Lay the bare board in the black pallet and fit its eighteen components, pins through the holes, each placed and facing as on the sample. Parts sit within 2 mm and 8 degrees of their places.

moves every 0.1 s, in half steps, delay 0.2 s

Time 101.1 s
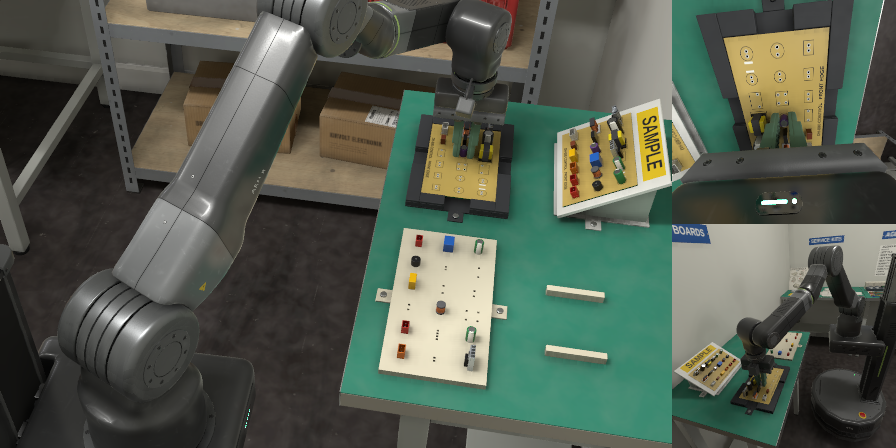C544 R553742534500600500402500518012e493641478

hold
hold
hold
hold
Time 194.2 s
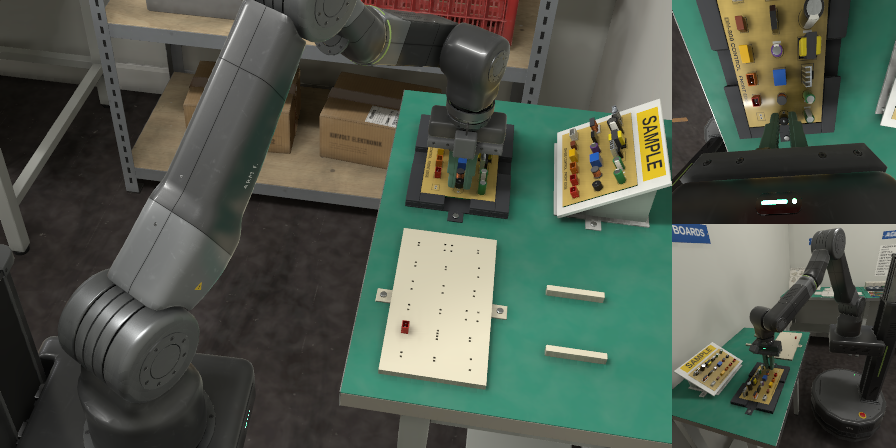C544 R549740512500600500598500482013e489628466

R500506500
R498504498
hold
hold
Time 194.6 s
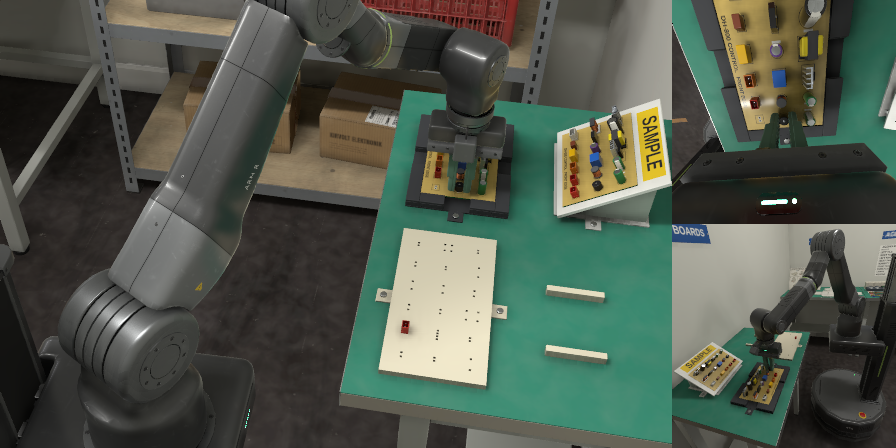C544 R550742513500600500598500482013e490628467

hold
R498500498500500500510
R498500498500500500505
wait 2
R500498500
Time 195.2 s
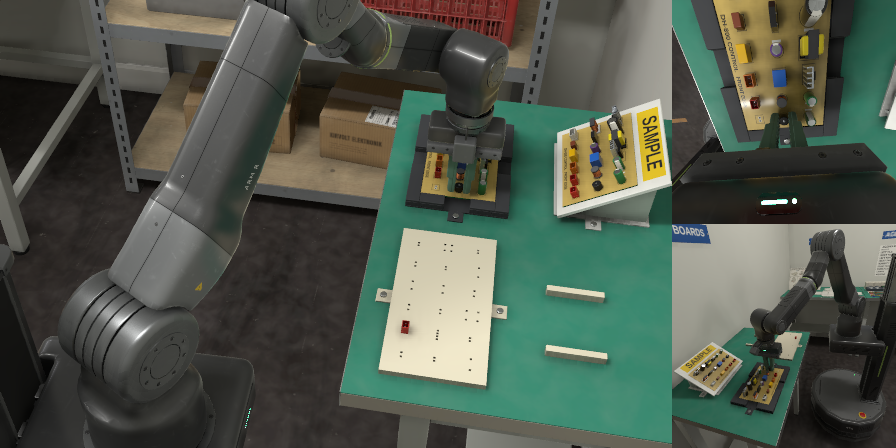C544 R549742512500600500598500482013e490628467

hold
hold
hold
R498470496
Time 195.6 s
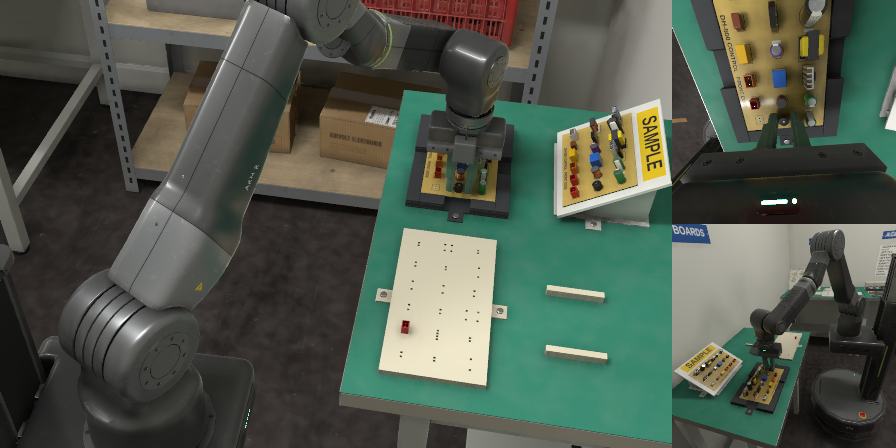C544 R550742513500600500598500482018e490629467

R495444488
R485444457
R472464422
R464480400
R462492395
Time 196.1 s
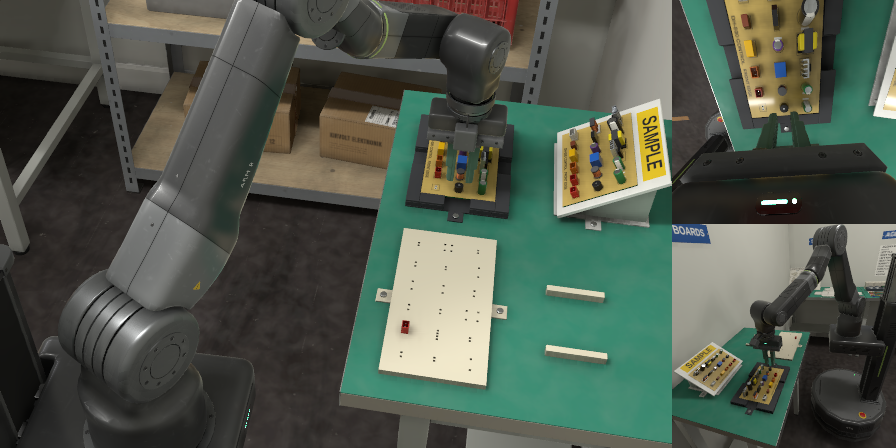C544 R548734509500600500598500482018e487623462

R462498393
R462500393
R462500393
R462500393
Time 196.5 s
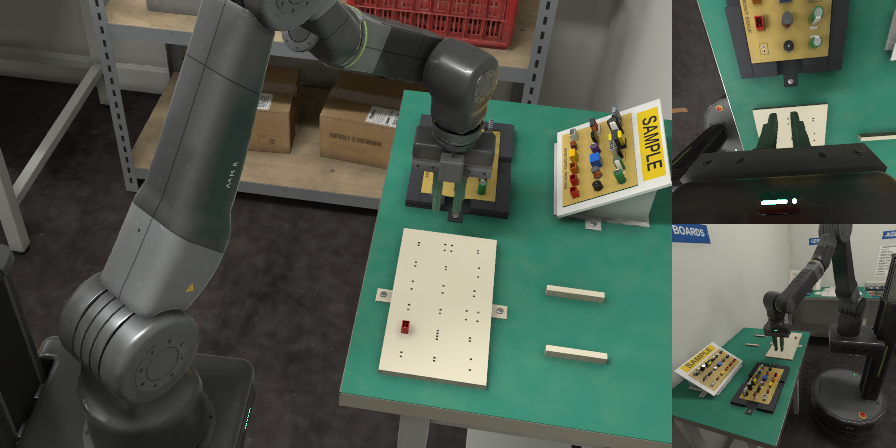C544 R541732490500600500598500482018e481613449

R462498393
R462498393
R464498394
R464500400
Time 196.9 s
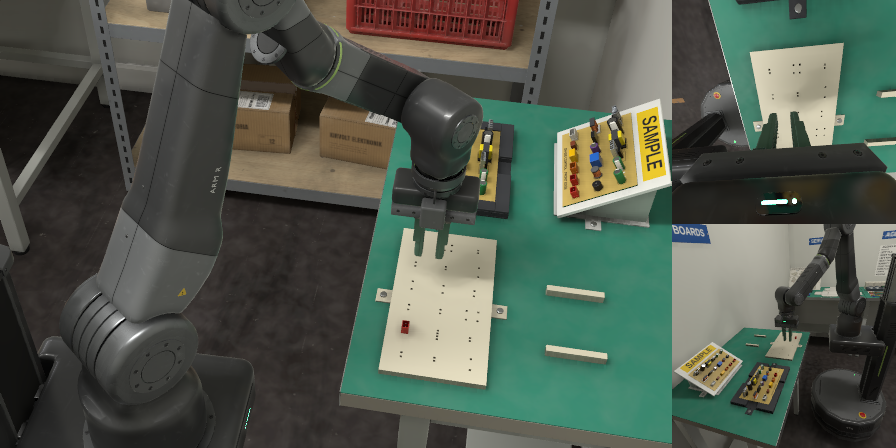C544 R532732464500600500598500482018e474606436

R472510426
R482520453
R494516478
hold
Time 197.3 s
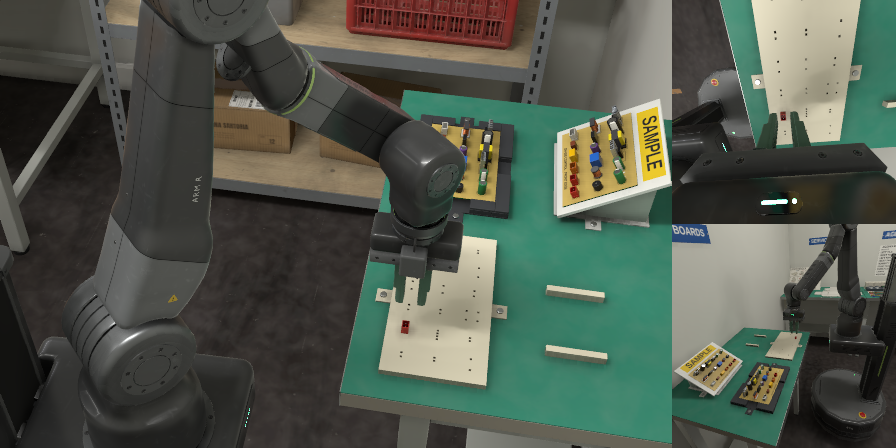C544 R525732445500600500598500482018e469602427

R500500500
hold
hold
hold
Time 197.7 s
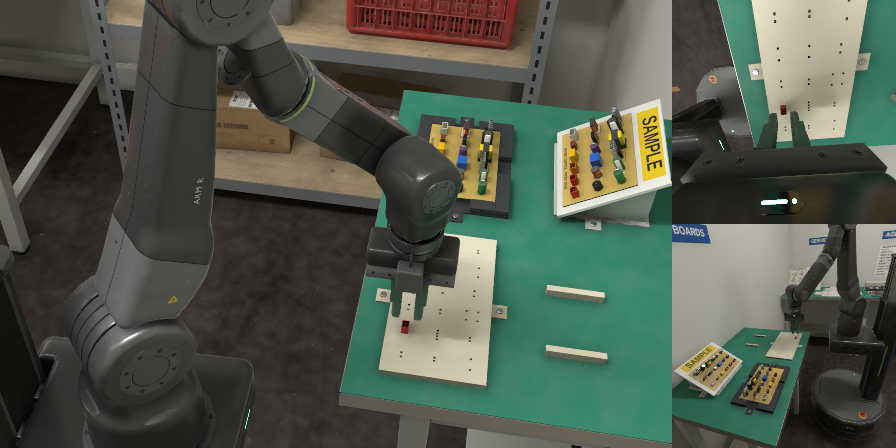C544 R524735442500600500598500482018e470603427

R500516500
R498532500
R498538500
R500534498
R500520498
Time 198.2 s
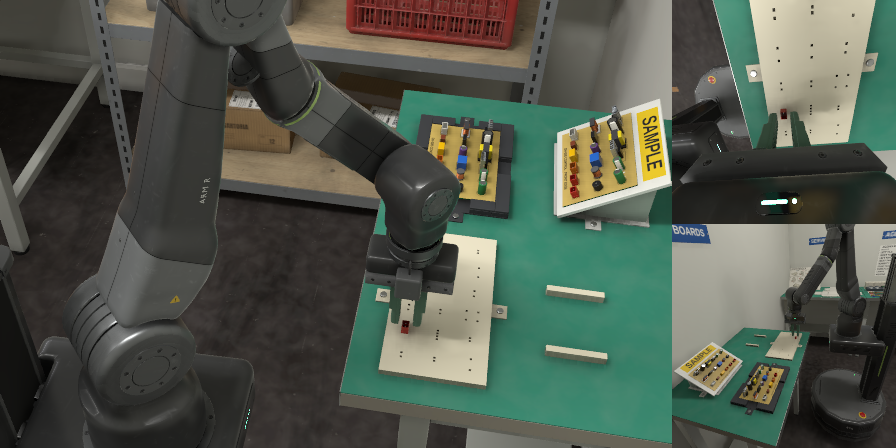C544 R524739442500600500598500482018e473604428

R498506498
hold
R500500500500500500489
R500500500
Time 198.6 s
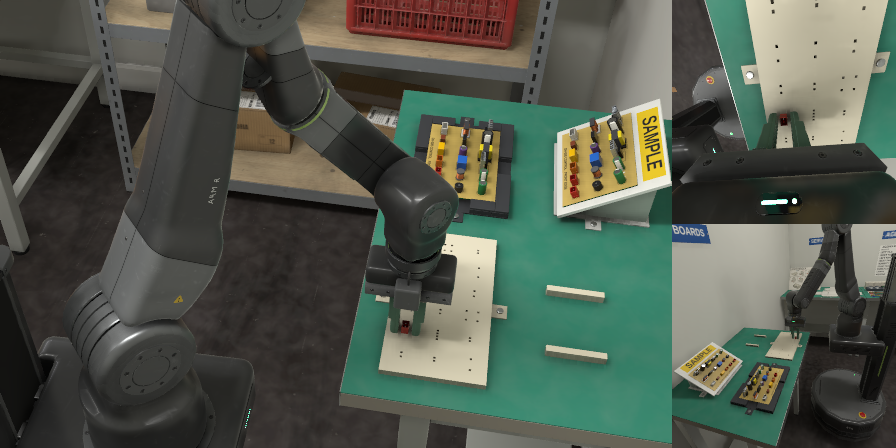C544 R524743442500600500598500482018e477606431

hold
R498498498
hold
hold
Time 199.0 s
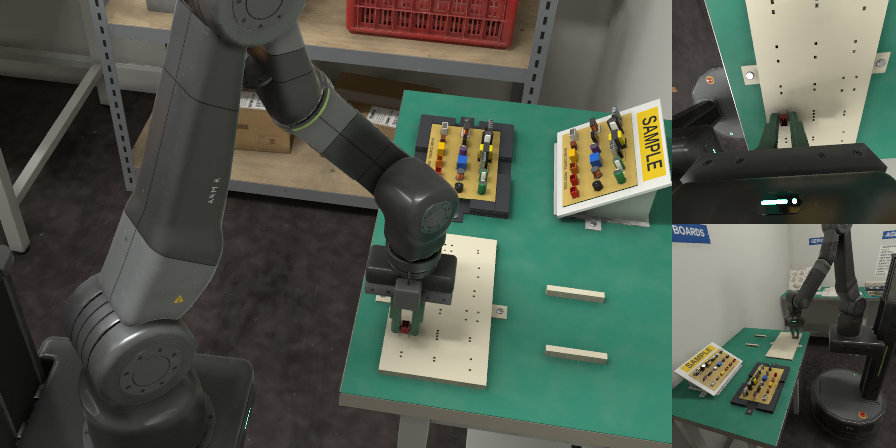C544 R524743442500600500598500482009e477606431

hold
R500500498500500500497
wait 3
R498474500
R500450506
R504444530
R513454559
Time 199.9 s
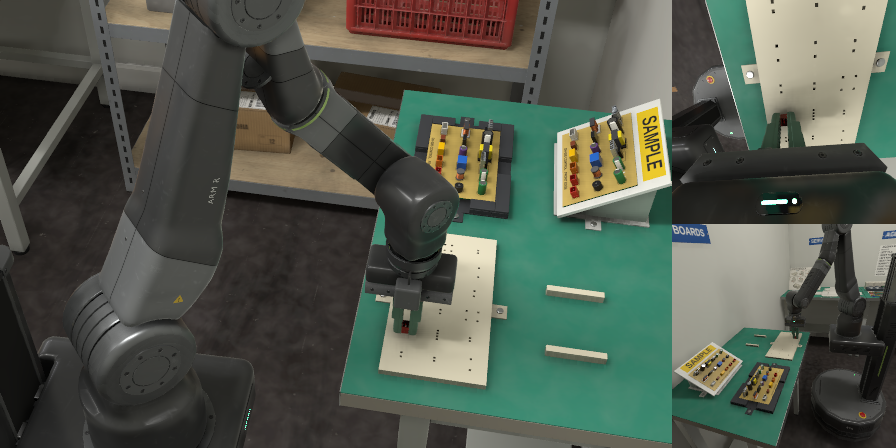C544 R524743442500600500598500482009e475605430

R519472585
R521488595
R522498599
R522498599502500500500
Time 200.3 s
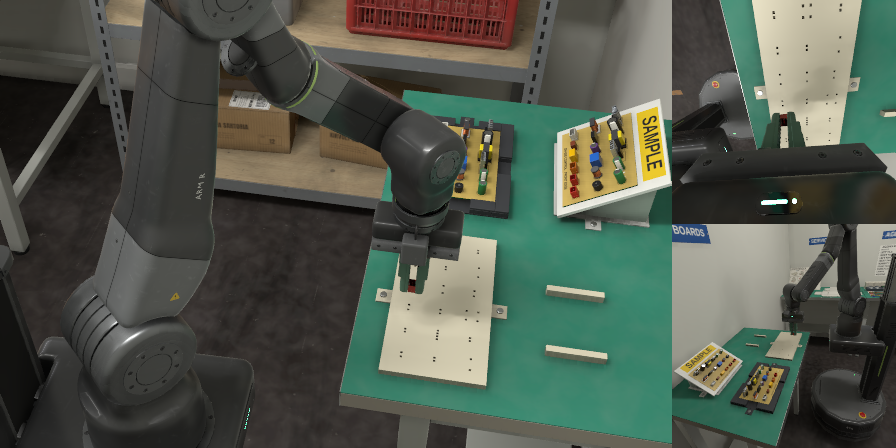C544 R527732453500600500598500482009e470604431

R520498599
R520498599
R522498599
R522498599
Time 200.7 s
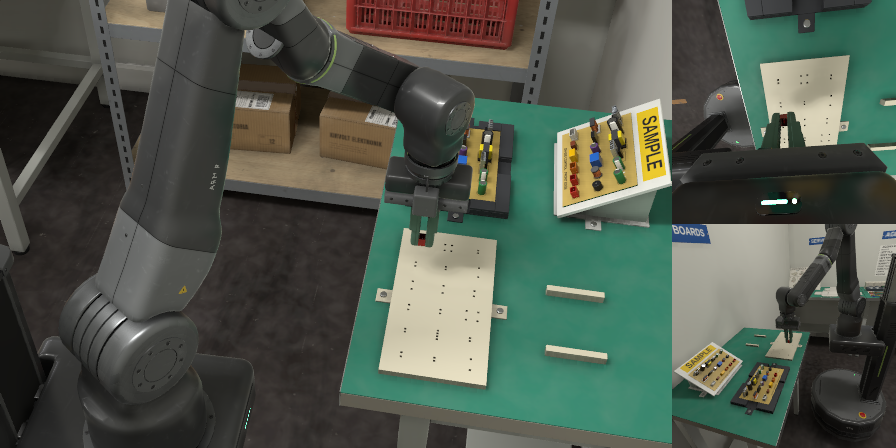C544 R532731475500600499598500482009e475608441

R522498599
R520498597
R519502591
R516506579
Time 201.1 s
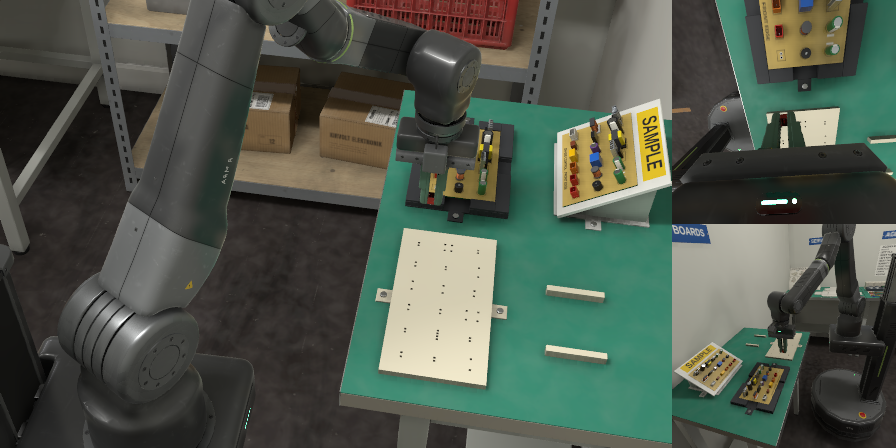C544 R536731494500600499598500482009e479614453

R512518549
R504528522
R500522506
hold
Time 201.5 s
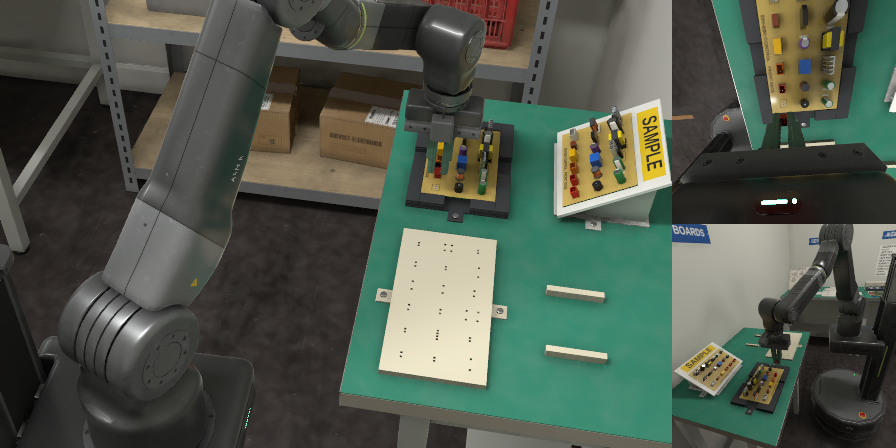C544 R540732512500600500598500482009e483622463

hold
hold
hold
hold
hold
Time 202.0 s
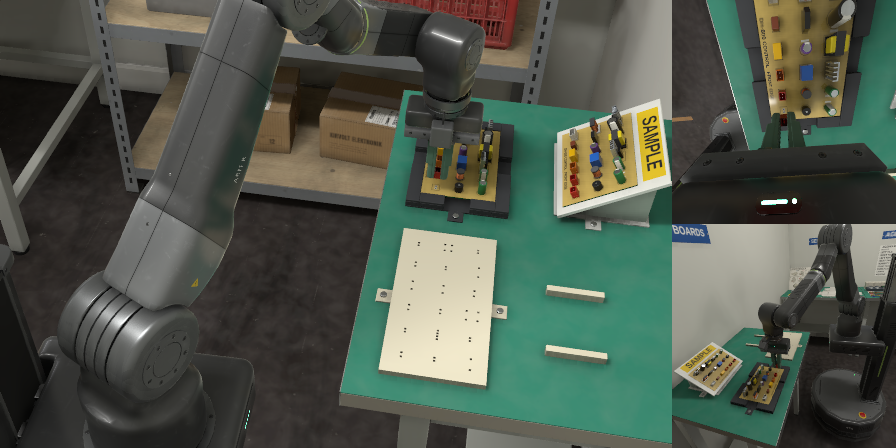C544 R541736514500600500598500482009e484623465

R498508498
R498520500
R498522500
R500516498
R500510498
R500506498
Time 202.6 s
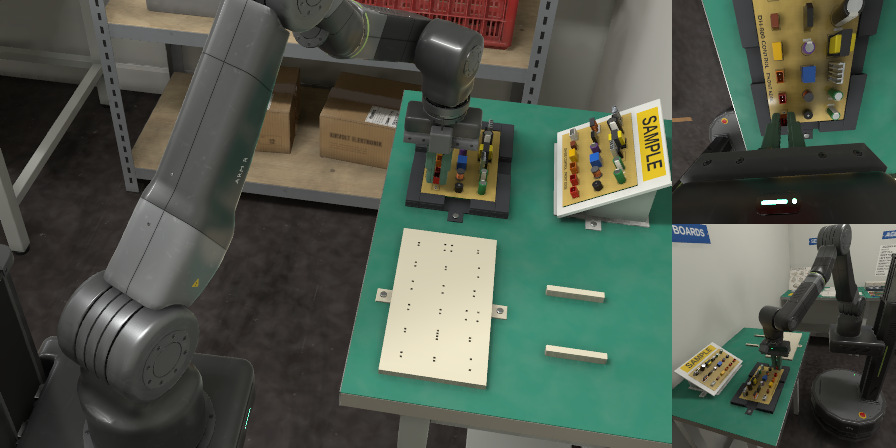C544 R541739514500600500598500482009e484625466

R498506498
R498506498
hold
hold
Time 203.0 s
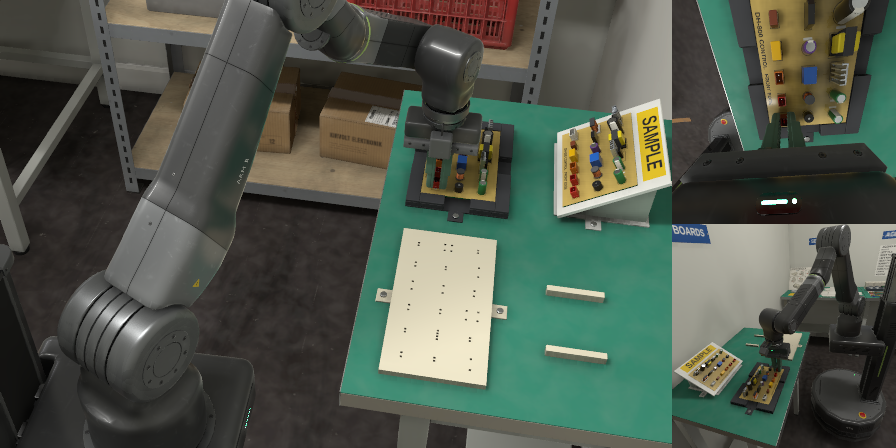C544 R541741514500600500598500482009e485625467

hold
R500498498500500500505
hold
hold
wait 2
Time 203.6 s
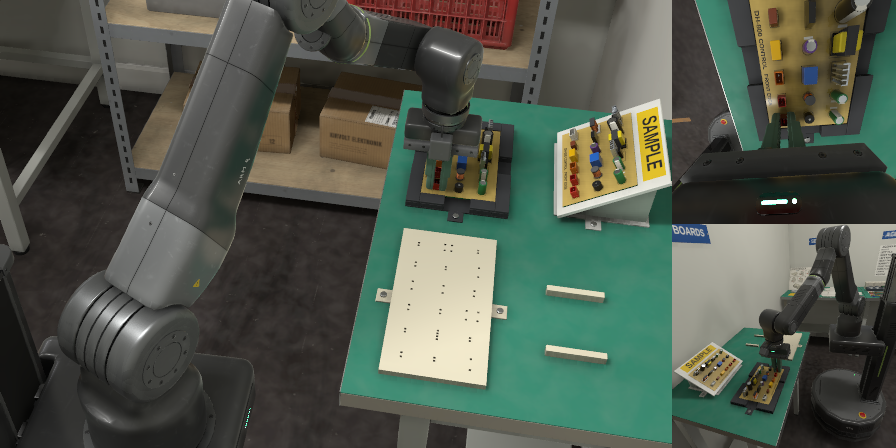C544 R541742514500600500598500482009e485626467

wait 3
R498476498
R496452500
R491428511
R484418523
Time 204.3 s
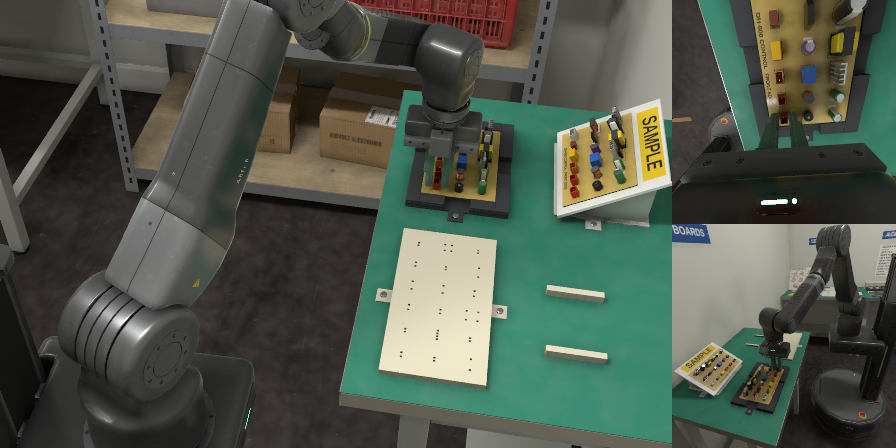C544 R541739514500600500598500482014e485625466

R473420540
R462432555500500500526
R457442566
R455444568
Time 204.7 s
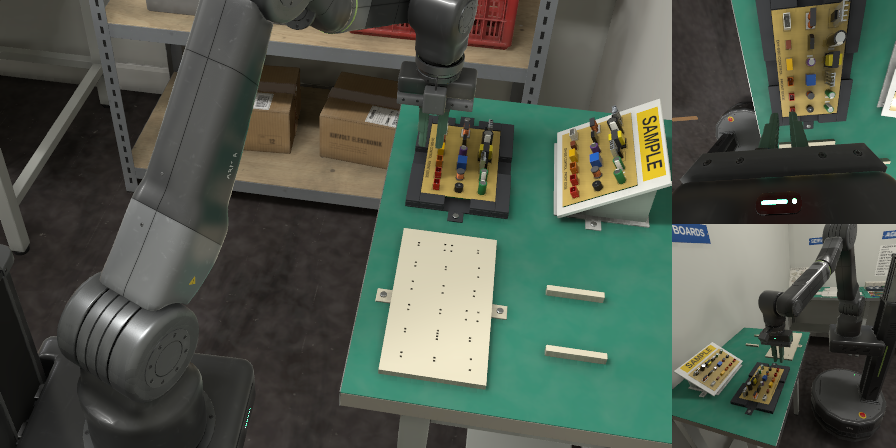C544 R537725519500600500598500482014e479620463

R457446566
R459448561
R466458549
R475470536
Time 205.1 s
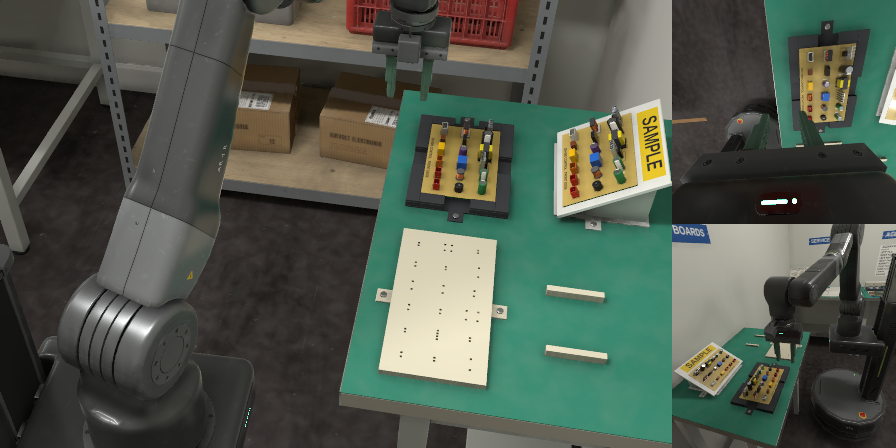C544 R527711535500600500598500482040e473620467

R487484519
R496494504
hold
hold
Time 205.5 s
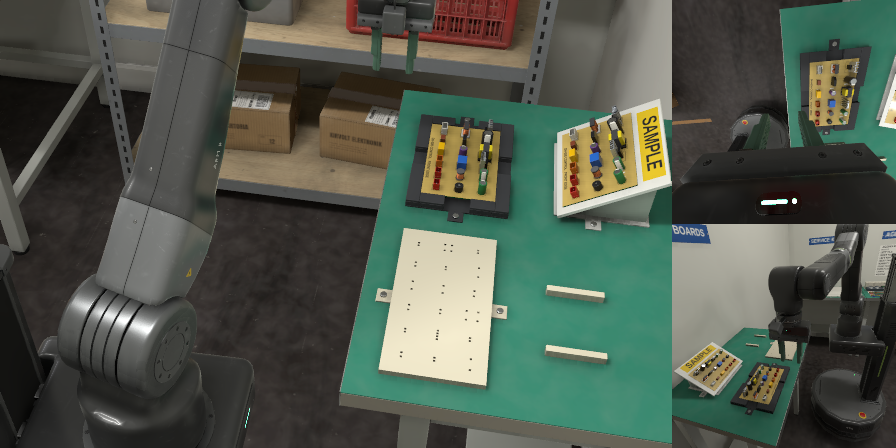C544 R523706542500600500598500482040e471621470

hold
hold
hold
hold
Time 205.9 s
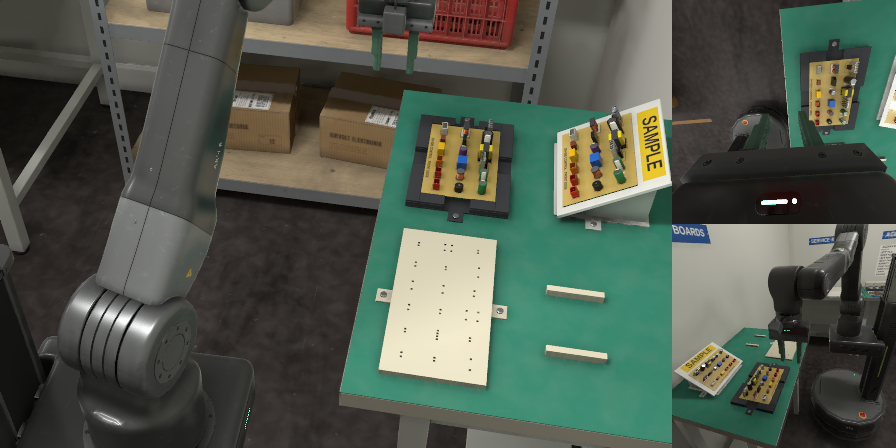C544 R523706542500600500598500482040e471621470

hold
hold
hold
hold
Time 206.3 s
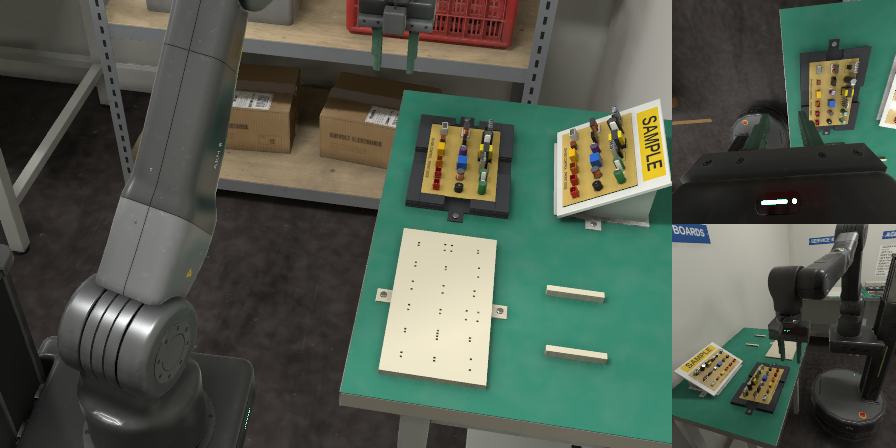C544 R523706542500600500598500482040e471621470

hold
hold
hold
hold
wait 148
done
